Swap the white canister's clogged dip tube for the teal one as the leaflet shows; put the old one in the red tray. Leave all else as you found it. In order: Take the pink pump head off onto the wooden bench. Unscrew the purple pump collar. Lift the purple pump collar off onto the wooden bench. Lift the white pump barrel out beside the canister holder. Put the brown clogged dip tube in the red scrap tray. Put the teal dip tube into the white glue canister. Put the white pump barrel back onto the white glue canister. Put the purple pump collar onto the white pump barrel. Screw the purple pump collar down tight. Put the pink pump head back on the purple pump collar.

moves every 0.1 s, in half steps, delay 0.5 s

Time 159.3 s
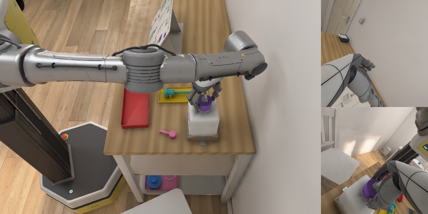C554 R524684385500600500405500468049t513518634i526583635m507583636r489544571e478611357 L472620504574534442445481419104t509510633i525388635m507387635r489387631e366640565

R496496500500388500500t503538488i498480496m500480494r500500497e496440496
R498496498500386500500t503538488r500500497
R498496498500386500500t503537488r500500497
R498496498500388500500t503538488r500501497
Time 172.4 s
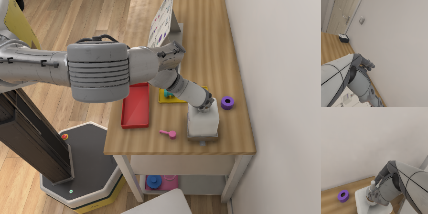C554 R524680384533587538575500434007t516533634i517565635m507547574r489543565e464578325 L472620504574534441445481419104t509510633i525388635m507387635r489387631e367640565

R496456500t501517495r500502499
R486450504t501517495m500501499
R468456515t501517495
R447472527t502517495
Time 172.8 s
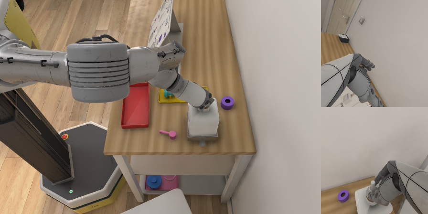C554 R524680384533587538575500434007t516533634i517565635m507547571r489545562e464578325 L472620504574534441445481419104t509510633i525388635m507387635r489387631e367640565

R425490542t502517495e511486528
R419510546t502517495e523498544
R425530542t502517495e531514551
R441554531t502517495
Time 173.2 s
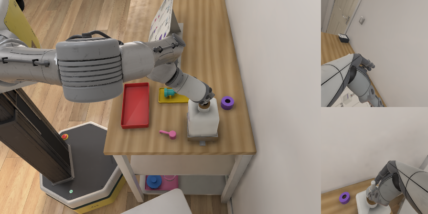C554 R523672385533587538575500434007t516533634i517565635m507548568r489547560e461574322 L472620504574534441445481419104t509510633i525388635m507387635r489387631e367640565

R456576521t502517495
R468594515t502517495
R474602511t502517495e539578553
R476604511t502517495
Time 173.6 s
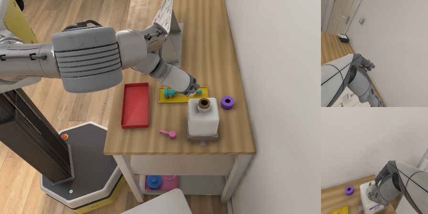C554 R510669392533586538575500434007t516533634i517565635m507549568r489547560e462571326 L472620504574534442445481419104t509510633i525388635m507387635r489387631e366640565

R474604511t502517495
R476600509t502517495
R482594506t502517495
R488578502t501509498i501491498
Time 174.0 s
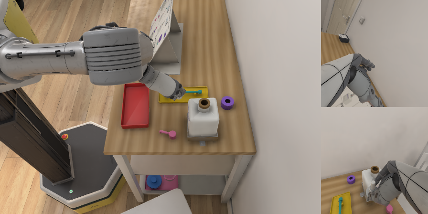C554 R500684398533587538575500434007t516533634i517565635m507549568r489547560e470581336 L472620504574534442445481419104t509510633i525388635m507387635r489387631e367640565

R492556500t500501500i500499500e504548520
R496532498t500499500i500501500e502526514
R498516500
R500506500t500499499i500500499
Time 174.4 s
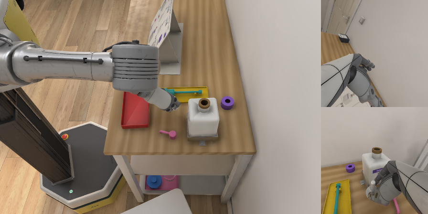C554 R495706400533587538575500434007t516533634i517565635m507549568r489547560e476600346 L472620504574534442445481419104t509510633i525388635m507387635r489387631e366640565

Rt500499500i500501500
Rt499495500i500505500m500500501
R498498498t499492500i500510500m500500502r500498505
Rt499494500i499508500m500499507r500497507
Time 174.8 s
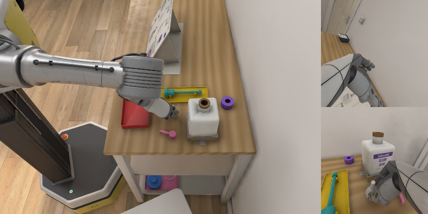C554 R494720401533587538575500434010t515532634i517567636m507549568r489547560e477611350 L472620504574534442445481419104t509510633i525388635m507387635r489387631e367640565

Rt500498500r500497507
Rm500500507r500499506
R496494496m500500506
R494486492m500500502
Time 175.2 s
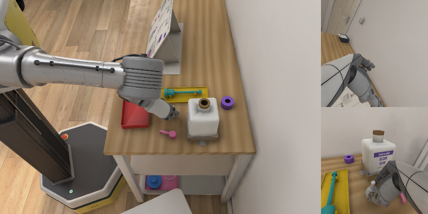C554 R494721401533587538575500434013t515530634i517569636m507549568r489547560e477612350 L472620504574534442445481419104t509510633i525388635m507387635r489387631e367640565

R488470486m500500502r500500501
R482450478m500500502
R481434470t500497500i500503500
R489422462t499494500i500506500
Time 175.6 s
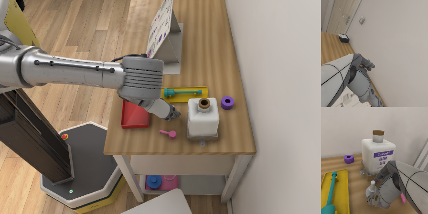C554 R494720401533587538575500434021t514524634i516577636m507548575r489543569e477612350 L472620504574534441445481419104t509510633i525388635m507387635r489387631e367640565

R499412458t499491500i500509500e479416448
R509406456
R519406456
R531412457
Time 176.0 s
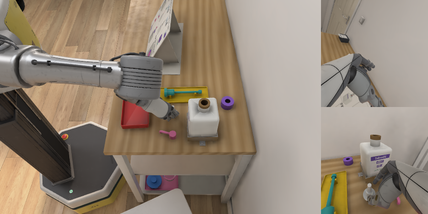C554 R492715398533587538575500434021t514525634i516577636m507547579r489544571e476607347 L472620504574534441445481419104t509510633i525388635m507387635r489387631e367640565

R545420461
R563432469e457444453
R577444474e467456471
R586454478
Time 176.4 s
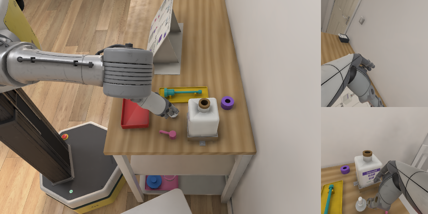C554 R492697390533587538575500434033t513517634i516585636m507547580r489544571e472590335 L472620504574534441445481419104t509510633i525388635m507387635r489387631e366640565

R578462482
R556472487
R532482493
R512492496
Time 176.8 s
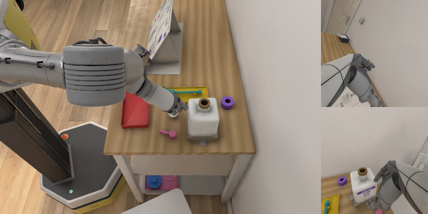C554 R501680382533587538575500434035t513515634i516586636m507547580r489544571e462576322 L472620504574534441445481419104t509510633i525388635m507387635r489387631e366640565

hold
hold
hold
R500506504
